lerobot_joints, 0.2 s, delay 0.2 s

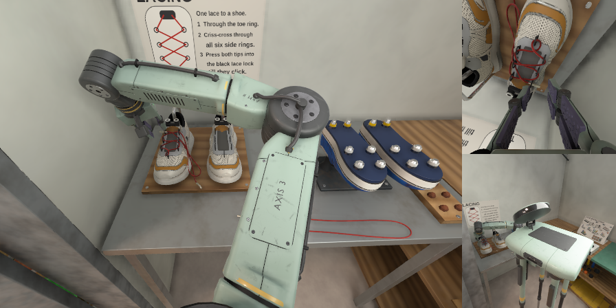R joints 45 110 -79 104 80 -91 58, 807 42 161, 50 -19 -85, 1 98 -22, 32. Torso joints 599. Base. Head -17 41. Camera 236 -25 516, 72 -22 -66, -29 -96 0
{"j1.pos": 44.6, "j2.pos": 109.5, "j3.pos": -79.2, "j4.pos": 104.2, "j5.pos": 79.5, "j6.pos": -91.0, "j7.pos": 57.6, "grip.pos": 27, "t1.pos": 598.5, "forward.pos": 0.0, "left.pos": 0.0, "turn_left.pos": 0.0, "pan.pos": -17.1, "tilt.pos": 41.3}

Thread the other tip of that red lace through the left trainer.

{"j1.pos": 39.3, "j2.pos": 111.5, "j3.pos": -82.2, "j4.pos": 94.4, "j5.pos": 86.6, "j6.pos": -94.4, "j7.pos": 14.0, "grip.pos": 16, "t1.pos": 599.9, "forward.pos": -0.1, "left.pos": 0.0, "turn_left.pos": 0.0, "pan.pos": -17.1, "tilt.pos": 41.3}
